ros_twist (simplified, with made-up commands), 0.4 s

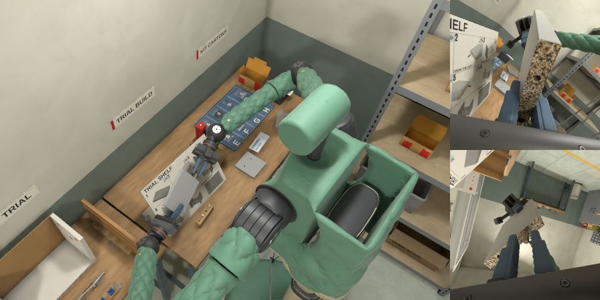R 502 58 1130, -25 93 -26, -80 -35 -48, 18. L 464 215 1096, 14 -99 5, -87 -10 49, 16. Base. Camera -150 740 2596, 35 -47 -81, -77 -63 4

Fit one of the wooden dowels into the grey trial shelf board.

right_twist: {linear: {x: 0.004, y: -0.019, z: 0.004}, angular: {x: 0.00, y: 0.00, z: 0.00}}
right_gripper: {position: 0.018}
left_twist: {linear: {x: 0.000, y: 0.001, z: 0.000}, angular: {x: 0.00, y: 0.00, z: 0.00}}
left_gripper: {position: 0.000}
cmd_vel: {linear: {x: 0.000, y: 0.000}, angular: {z: 0.000}}
